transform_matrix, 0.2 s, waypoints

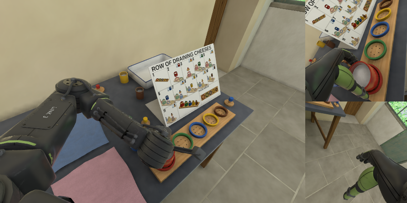R 156 -569 190, 0 0 -100, 100 0 0, 96, tips 15 -12 123, 21 106 124, 4 106 125, -13 107 122, -28 104 102. L 346 62 83, 0 0 -100, -99 -15 0, 72, tips 14 14 122, 24 -74 126, 6 -72 125, -10 -43 56, -22 -41 51. Base. Head 18 45. Camera 98 23 575, 67 22 -71, 31 -95 0
right matrix: 0.000 1.000 0.000 0.156 1.000 0.000 0.002 -0.569 0.002 0.000 -1.000 0.190; gripper: 0.096; thumb: 0.015 -0.012 0.123; index: 0.021 0.106 0.124; middle: 0.004 0.106 0.125; ring: -0.013 0.107 0.122; little: -0.028 0.104 0.102
left matrix: 0.147 -0.989 0.003 0.346 -0.989 -0.147 -0.004 0.062 0.005 -0.002 -1.000 0.083; gripper: 0.072; thumb: 0.014 0.014 0.122; index: 0.024 -0.074 0.126; middle: 0.006 -0.072 0.125; ring: -0.010 -0.043 0.056; little: -0.022 -0.041 0.051
base: 0.000 0.000 0.000
head: 0.315 0.784

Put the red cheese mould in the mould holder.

right matrix: 0.000 1.000 0.000 0.156 1.000 0.000 0.001 -0.569 0.001 0.000 -1.000 0.190
left matrix: 0.148 -0.989 0.003 0.345 -0.989 -0.148 -0.005 0.062 0.005 -0.002 -1.000 0.077; gripper: 0.057; thumb: 0.014 -0.003 0.127; index: 0.023 -0.063 0.123; middle: 0.006 -0.063 0.123; ring: -0.011 -0.042 0.056
head: 0.314 0.784
